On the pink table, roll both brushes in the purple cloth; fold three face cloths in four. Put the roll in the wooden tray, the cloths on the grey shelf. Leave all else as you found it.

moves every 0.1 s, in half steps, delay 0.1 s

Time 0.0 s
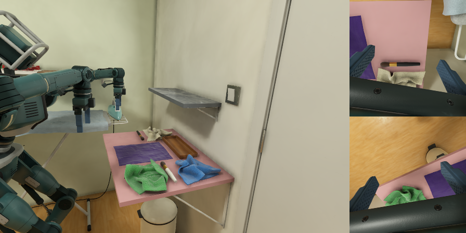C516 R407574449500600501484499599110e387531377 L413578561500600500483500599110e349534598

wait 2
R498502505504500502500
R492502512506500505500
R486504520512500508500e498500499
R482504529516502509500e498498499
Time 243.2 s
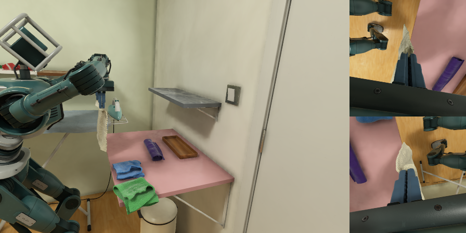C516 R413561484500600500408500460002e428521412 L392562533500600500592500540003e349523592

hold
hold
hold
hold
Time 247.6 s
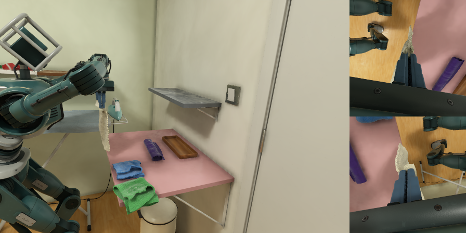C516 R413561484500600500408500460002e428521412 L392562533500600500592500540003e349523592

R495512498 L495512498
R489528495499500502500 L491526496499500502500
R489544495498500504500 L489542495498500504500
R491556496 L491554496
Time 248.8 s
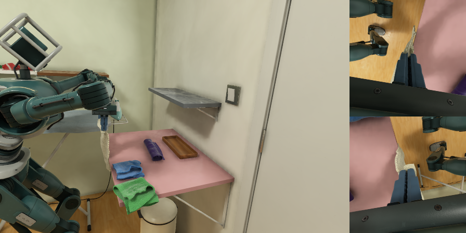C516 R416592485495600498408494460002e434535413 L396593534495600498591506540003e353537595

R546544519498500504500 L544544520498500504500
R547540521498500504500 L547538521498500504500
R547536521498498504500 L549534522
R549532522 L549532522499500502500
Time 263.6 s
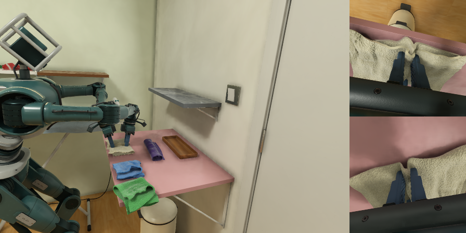C516 R434624522485599494540500408011e433559452 L417625516524596511460500592013e376553577

R502506501500498500494 L497506501499500502494
hold
R500506500500500500495
R501506498501500498495 L500506500
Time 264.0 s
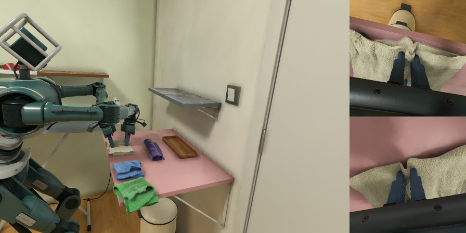C516 R434624522485599494540500408010e433559452 L417625516524596510460500592012e376553577

R503506499500500500495
hold
R502506501500498500500
hold
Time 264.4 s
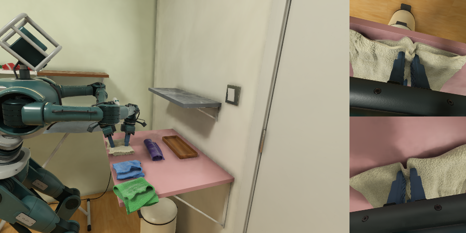C516 R434624522486599494540500408010e433559452 L417625516524596510460500592012e376553577

R502500501e500494500 L497500501
R501490503e500488500 L497488503
R499474508e496484505 L497474507e492474507
R496456514e496476509 L494458513e489468510
R493446516e495472511 L493450516e484470515
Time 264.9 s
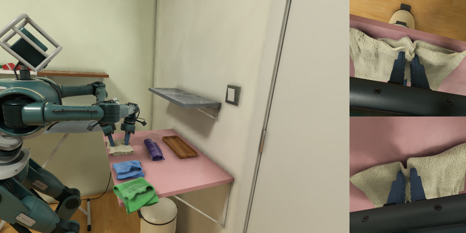C516 R433620523486599494540500408010e433556453 L416621517524597510460500592011e375549579

R491448520502500501500e494476513 L491448520502500501500
R492452523e492476514 L490450522
R490452526502500501500 L487452523502498501500
R487454529504500502500 L487456529504498502500
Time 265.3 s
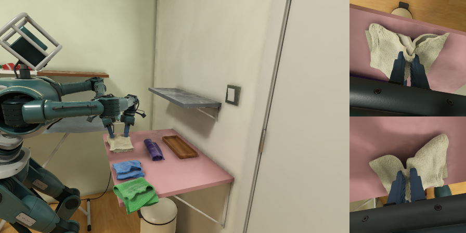C516 R432610527485599495540501408010e432552456 L415611521524597511460499592011e371544582

R488456532505500502500 L486458531505498502500
R486460535507500503500 L484460535506498505500
R485462539510502502500 L483462538509498504500
R485468537510502502500 L484468536509498504500
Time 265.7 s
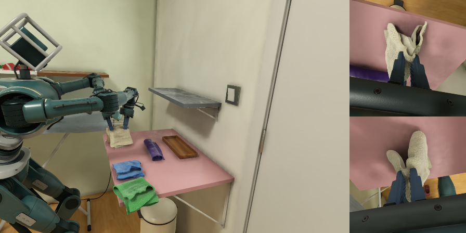C516 R428600535483599498539505408010e429548462 L411601528522596515459495591011e365538587

R487478529507500503500 L487478529507498503500
R493488521505500502500 L491486520
R498494510
hold
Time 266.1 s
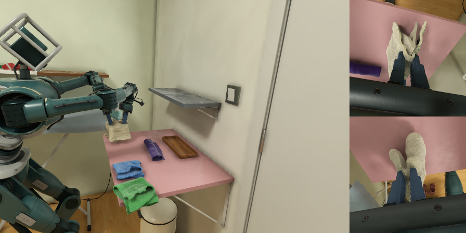C516 R426595541482598502538509408010e427547465 L409596534520596519458491590011e362536589

hold
hold
hold
hold
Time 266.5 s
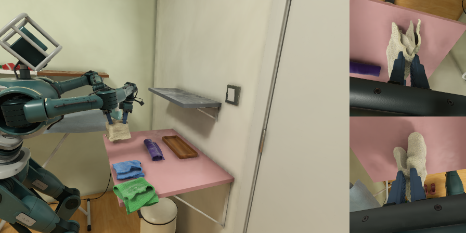C516 R426595541482598503538510408010e427547465 L409596534520596519458491590011e362536589

hold
hold
hold
hold
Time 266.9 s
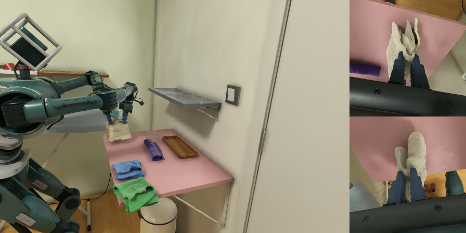C516 R426595541482598503538510408010e427547465 L409596534520596519458491590011e362536589

hold
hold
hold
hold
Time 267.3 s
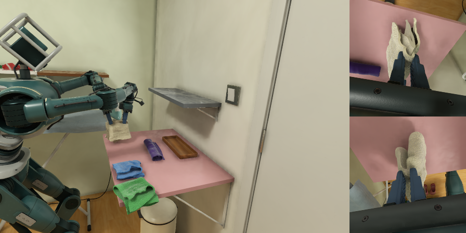C516 R426595540482598503538510408010e427547465 L409596534520596519458491590011e362536589

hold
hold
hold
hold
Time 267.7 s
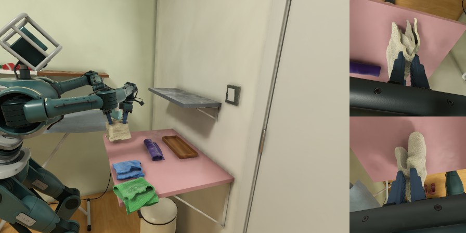C516 R426595540482598503538510408010e427547465 L409596534520596519458491590011e362536589

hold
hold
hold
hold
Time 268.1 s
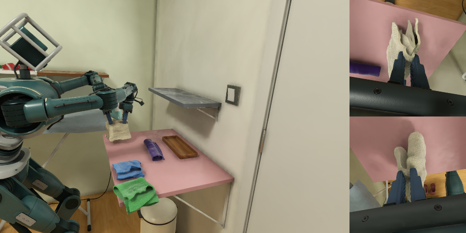C516 R426595540482598503538510408010e427547465 L409596534520596519458491590011e362536589

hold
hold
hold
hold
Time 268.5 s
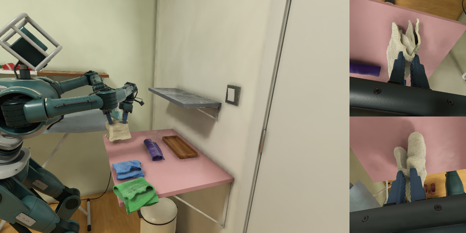C516 R426595540482598503538510408010e427547465 L409596534520596519458491590011e362536589

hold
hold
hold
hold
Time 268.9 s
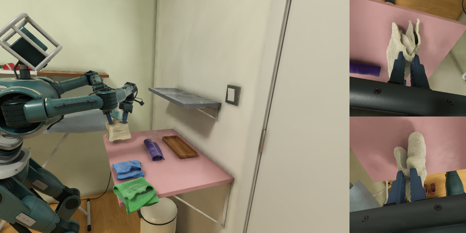C516 R426595540482598503538510408010e427547465 L409596534520596519458491590011e362536589

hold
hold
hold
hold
